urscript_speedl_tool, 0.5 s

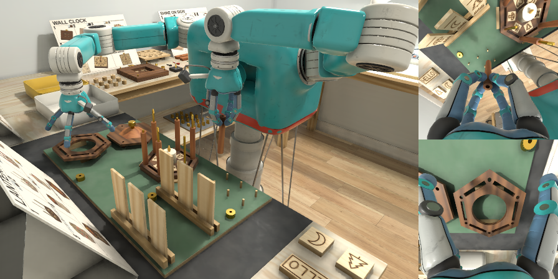R -369 439 837, 0 100 1, -100 0 2, 126, tips 0 -94 109, 94 0 110, 0 94 110, -94 0 110. L 39 316 683, 1 100 0, -81 0 59, 11, tips 0 11 123, 13 0 123, 0 -12 124, -12 0 124. Base. Camera 524, 1 48 88, 100 -2 0

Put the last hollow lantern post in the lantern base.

speedl(in_tool([0.000, 0.000, -0.001, 0.00, 0.00, 0.00]), a=5) # right
rq_move(0) # right
set_thumb([0.000, 0.000, 0.000]) # right
set_index([0.000, 0.000, 0.000]) # right
set_middle([0.000, 0.000, 0.000]) # right
set_ring([0.000, 0.000, 0.000]) # right
speedl(in_tool([0.026, 0.182, -0.066, -0.01, 0.02, -1.06]), a=5) # left
rq_move(255) # left
set_thumb([0.000, 0.000, 0.000]) # left
set_index([0.000, 0.000, 0.000]) # left
set_middle([0.000, 0.000, 0.000]) # left
set_ring([0.000, 0.000, 0.000]) # left
set_base([0.000, 0.000, 0.000])
